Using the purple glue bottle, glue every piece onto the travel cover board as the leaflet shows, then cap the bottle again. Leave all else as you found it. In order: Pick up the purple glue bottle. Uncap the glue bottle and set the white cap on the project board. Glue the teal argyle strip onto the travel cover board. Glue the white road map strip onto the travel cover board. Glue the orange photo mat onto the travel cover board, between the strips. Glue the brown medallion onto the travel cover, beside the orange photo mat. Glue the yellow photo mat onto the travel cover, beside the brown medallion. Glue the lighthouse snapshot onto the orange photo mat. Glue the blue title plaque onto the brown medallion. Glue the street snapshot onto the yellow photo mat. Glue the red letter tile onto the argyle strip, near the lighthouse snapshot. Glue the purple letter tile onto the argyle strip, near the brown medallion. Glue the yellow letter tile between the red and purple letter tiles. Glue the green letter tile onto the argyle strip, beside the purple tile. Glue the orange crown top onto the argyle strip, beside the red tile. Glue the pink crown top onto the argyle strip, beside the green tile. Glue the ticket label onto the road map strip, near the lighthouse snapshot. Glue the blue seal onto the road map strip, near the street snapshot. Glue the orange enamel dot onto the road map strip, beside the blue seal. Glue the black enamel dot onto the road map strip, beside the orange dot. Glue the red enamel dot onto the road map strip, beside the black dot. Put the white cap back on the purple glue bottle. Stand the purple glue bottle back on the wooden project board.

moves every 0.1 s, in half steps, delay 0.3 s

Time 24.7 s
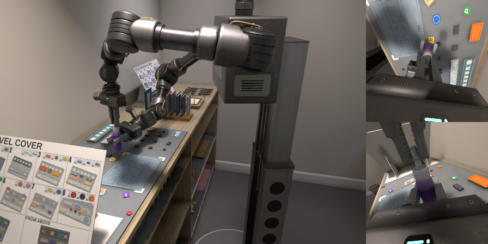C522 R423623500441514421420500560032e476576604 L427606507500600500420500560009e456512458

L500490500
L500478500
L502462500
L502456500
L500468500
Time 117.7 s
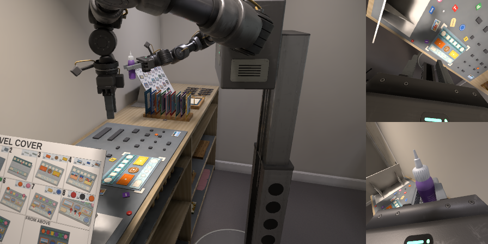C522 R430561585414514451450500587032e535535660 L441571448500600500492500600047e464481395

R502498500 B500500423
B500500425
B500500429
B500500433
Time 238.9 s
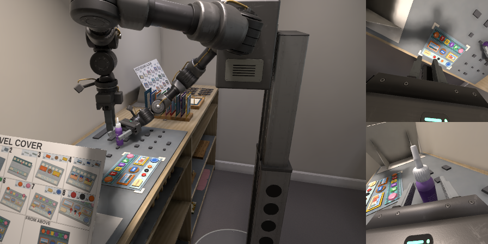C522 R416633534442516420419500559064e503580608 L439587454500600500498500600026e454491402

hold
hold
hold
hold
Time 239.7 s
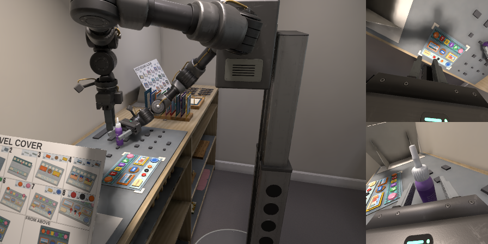C522 R416633534442516420419500559064e503580608 L439587454500600500497500600026e454491402

hold
hold
R523494530
R545486560
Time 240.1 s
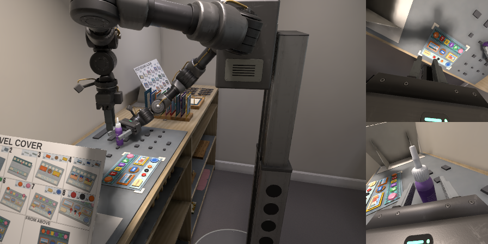C522 R416633534442516420419500559064e503580608 L439588455500600500497500600026e454491402

R554474575
R549458564
R532430543
R516400519500500500500
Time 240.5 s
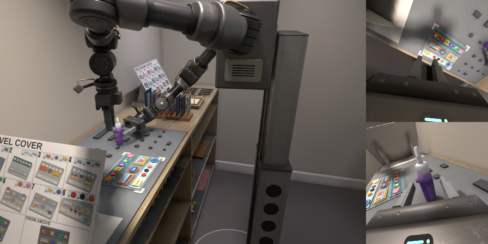C522 R423630544442516420419500559064e510577620 L439588454500600500497500600026e454491402

R505382508
R505390506
R504432504
R504476502
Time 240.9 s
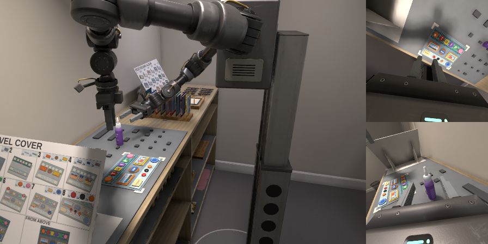C522 R428611550441516421420500560064e515567636 L439588454500600500497500600026e454491402

R500498500
L498500500
hold
hold
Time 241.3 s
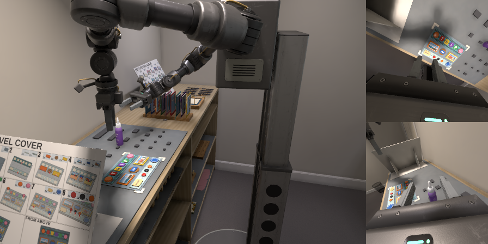C522 R429603551441516421419500559064e516562640 L439587455500600500497500600026e454491402

R502500498
R502500498
R500500498
hold
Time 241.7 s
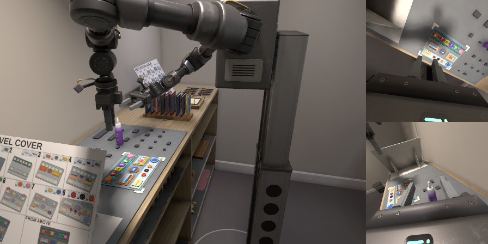C522 R428603551442516420419500559064e516562639 L438587454500600500497500600026e454491402

hold
hold
hold
hold
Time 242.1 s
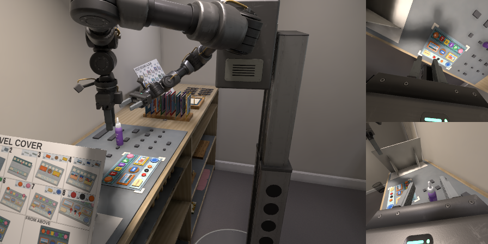C522 R428603551442516420419500559064e516562639 L438588455500600500497500600026e454491402

hold
hold
hold
hold
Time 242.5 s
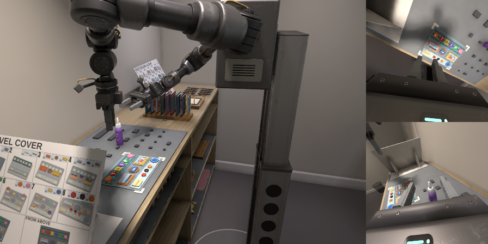C522 R428603551442516420419500559064e516562639 L438587455500600500497500600026e454491402

done
